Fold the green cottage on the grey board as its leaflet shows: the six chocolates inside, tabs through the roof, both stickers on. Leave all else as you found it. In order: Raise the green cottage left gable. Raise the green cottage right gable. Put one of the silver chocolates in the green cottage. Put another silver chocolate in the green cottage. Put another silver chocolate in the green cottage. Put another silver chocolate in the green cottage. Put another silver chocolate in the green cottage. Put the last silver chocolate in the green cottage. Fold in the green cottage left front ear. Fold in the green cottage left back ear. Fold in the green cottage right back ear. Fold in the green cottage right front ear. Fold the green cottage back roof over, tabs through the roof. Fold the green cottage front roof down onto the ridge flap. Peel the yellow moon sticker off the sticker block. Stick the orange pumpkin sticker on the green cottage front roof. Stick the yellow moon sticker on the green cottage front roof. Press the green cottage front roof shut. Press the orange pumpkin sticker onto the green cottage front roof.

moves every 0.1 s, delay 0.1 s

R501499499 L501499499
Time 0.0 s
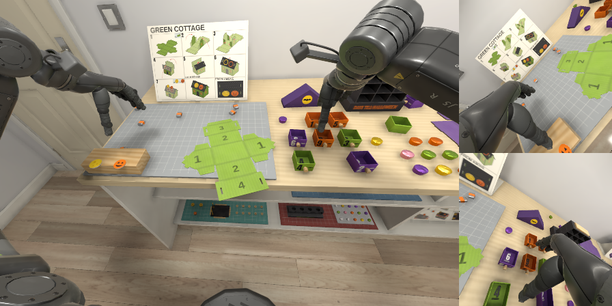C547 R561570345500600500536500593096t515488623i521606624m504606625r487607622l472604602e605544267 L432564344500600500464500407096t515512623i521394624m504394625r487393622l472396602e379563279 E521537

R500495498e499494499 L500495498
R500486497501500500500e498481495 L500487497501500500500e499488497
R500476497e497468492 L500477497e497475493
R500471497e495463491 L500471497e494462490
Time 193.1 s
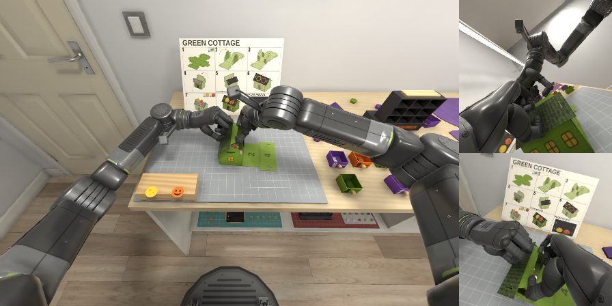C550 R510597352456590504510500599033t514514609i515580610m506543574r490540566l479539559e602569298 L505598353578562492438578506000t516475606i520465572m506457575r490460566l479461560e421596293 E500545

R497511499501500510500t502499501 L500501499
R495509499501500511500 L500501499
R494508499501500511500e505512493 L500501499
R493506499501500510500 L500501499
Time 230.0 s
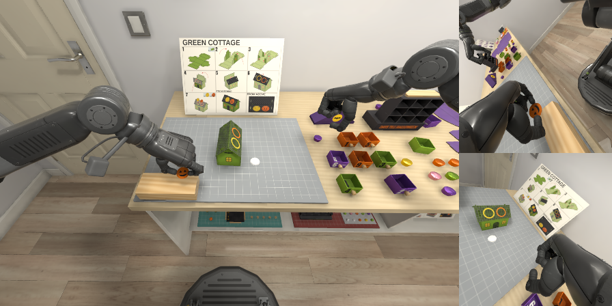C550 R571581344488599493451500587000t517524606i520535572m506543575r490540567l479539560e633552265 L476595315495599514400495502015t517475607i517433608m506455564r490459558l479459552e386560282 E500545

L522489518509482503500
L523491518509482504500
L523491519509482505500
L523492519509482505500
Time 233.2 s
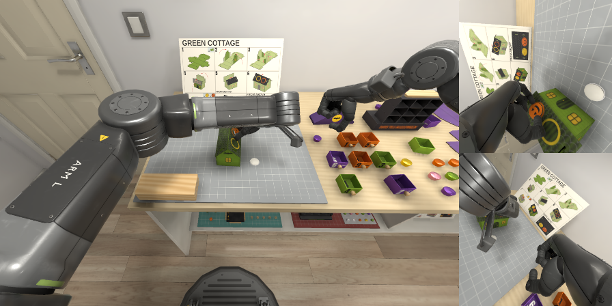C550 R571581344488599493451500587000t517524606i520535572m506543575r490540567l479539560e633553265 L510602357430571505475482405015t517475607i517433608m506455564r490458558l479459552e462552310 E500545

L498502499
L499503499
hold
hold
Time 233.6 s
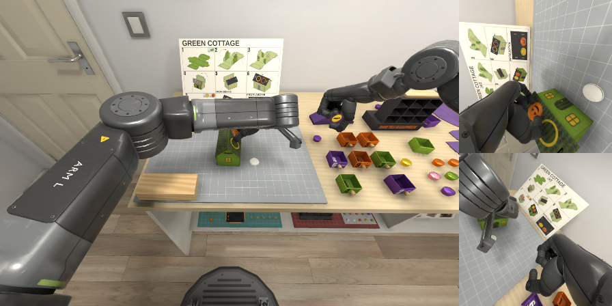C550 R571581344488599493451500587000t517524606i520535572m506543575r490540567l479539560e633553265 L509603357430571505476483405016t517475607i517433608m506455564r490458558l479459552e462553310 E500545

L498502500
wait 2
Lt500498499i500502500
Lt500500501i500501500
Lt500501500i500499500
Lt500502500i500498500
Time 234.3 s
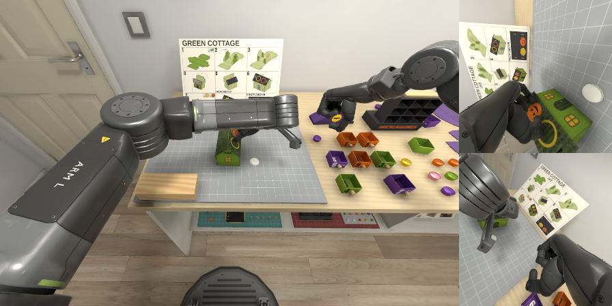C550 R571581345488599493451500587000t517524606i520535572m506543575r490540567l479539560e633553266 L509603358430571505475482405016t516475607i517433608m506455564r490458558l479459552e462553310 E500545

Lt500503500i500497500
Lt500504500i499496500
Lt500505500i499495500
Li499495500
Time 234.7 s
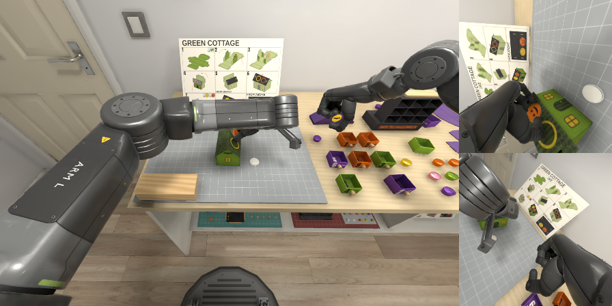C550 R571581344488599493451500587000t517524606i520535572m506543575r490540567l479539560e633553265 L509603357430571505476482405021t516479606i517429607m506455564r490458558l479459552e462553310 E500545

Lt500503501
Lt500502501i500497501
Lt501500501i500499501m500501510r500501509l500502507
L499498499t500498500i500502500r500501508
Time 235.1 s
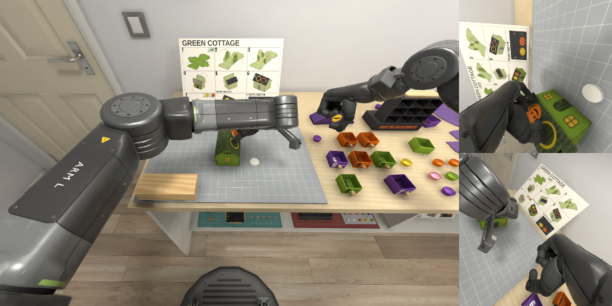C550 R571581344488599493451500587000t517524606i520535572m506543575r490540567l479539560e633553265 L509603357430571505476482405025t516481607i517426607m506456566r490459559l479459553e462553310 E500545

L500496498t501496499i501505499m500501506r500500505l500501504
L501494498t501494498i501507498m500500497r500500497l501499498
L502493499t501500500i500499501m500500501r500500501l501500501
Li499497501l500500502
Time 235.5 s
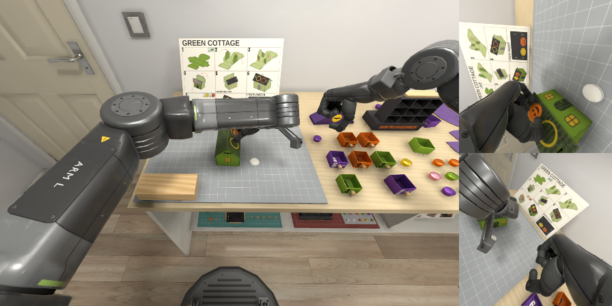C550 R571581344488599493451500587000t517524606i520535572m506543575r490540567l479539560e633553265 L510602357430571505476482405017t517476605i517431606m506457570r490460563l479460557e462552310 E500545

Lr500500502l500501503
Lr500500501
Lt499501500
Lt500497500i501503500
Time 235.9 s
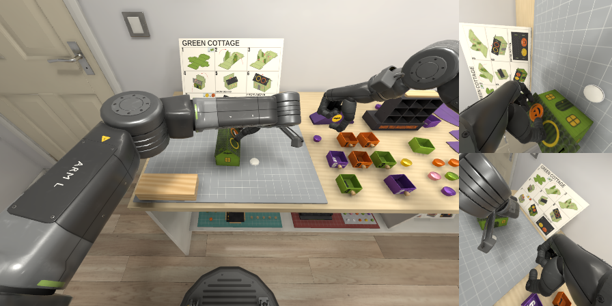C550 R571581344488599493451500587000t517524606i520535572m506543575r490540567l479539560e633553265 L510602357430571505476482405022t517479606i517427608m506457574r490460566l479461560e462552309 E500545

L502497498t500492500i501508500
L503495498i501504500
L500496499t500498499i500502499m500500499r500500499l500500499
L496498501t500503500i500502500m500500501r500500501l501500500
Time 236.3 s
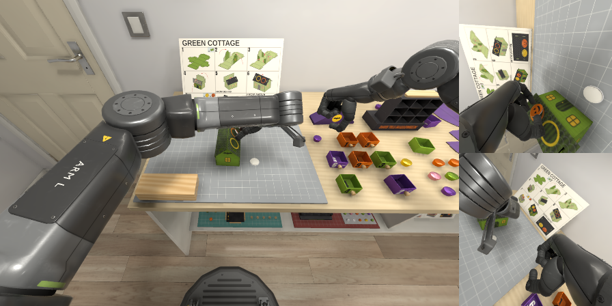C550 R571581344488599493451500587000t517524606i520535572m506543575r490540567l479539560e633553265 L511601357430571505475482405012t517472606i518433607m506457574r490460566l479461560e463552309 E500545

L495500501500499500500t500498500i500505500
Lt500498501i500504501m500500501r500500501
Lt500496500i500504500
Lt500496500
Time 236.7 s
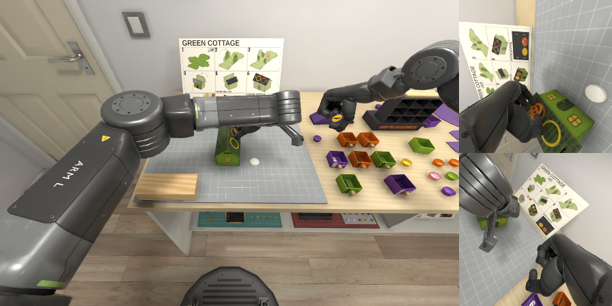C550 R571581344488599493451500587000t517524606i520535572m506543575r490540567l479539560e633553265 L510601358429571504476482405010t517472607i518437608m506457575r490460566l479461560e463552309 E500545

L497499499i500502500
L495500499t500497500
L496502499t500500499i500502499r500500499e498498500
L498504499t501498498i501505498m500500497r500500498l500500498
